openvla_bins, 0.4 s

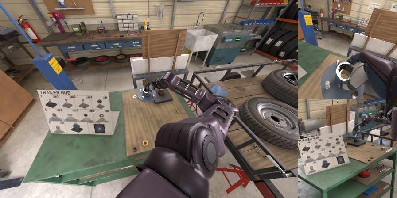R -12 -51 660, -47 66 59, -15 -72 68, 46, tips 11 10 105, 19 68 105, 5 69 105, -9 35 47, -18 35 43. Base. Head -57 47. Camera 1513, 0 -68 -73

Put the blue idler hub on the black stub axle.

161 82 138 128 128 128 100 128 128 128 128 128 128 128 128 128 128 128 128 128 128 128 128 128 128 128 128
